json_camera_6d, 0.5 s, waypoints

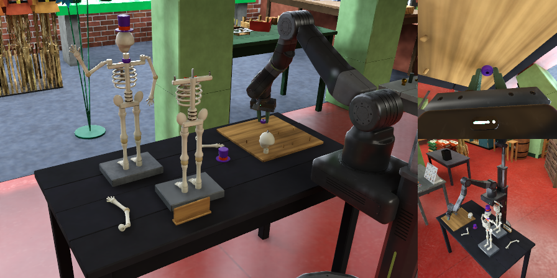R 257 -92 1975, 10 71 69, -93 -18 32, 26. Base. Camera 814, 3 -90 -44
{"arm": {"position": [0.257, -0.092, 1.975], "rotation": [-0.354, 0.679, -0.643, -0.929, -0.179, 0.323], "gripper": 0.026}, "base": [0.000, 0.000, 0.000]}

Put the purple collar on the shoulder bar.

{"arm": {"position": [0.288, -0.136, 1.855], "rotation": [-0.066, 0.578, -0.813, -0.997, 0.001, 0.082], "gripper": 0.000}, "base": [0.000, 0.000, 0.000]}
